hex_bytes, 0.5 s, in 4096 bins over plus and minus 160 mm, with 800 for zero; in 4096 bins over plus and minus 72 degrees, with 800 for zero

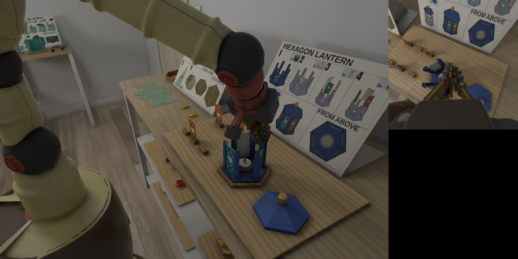R 145 353 528, 30 84 46, 82 1 -57, 1. Camera 496, -4 52 85, 100 8 0

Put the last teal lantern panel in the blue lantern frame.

79D8008AB800800800FFF
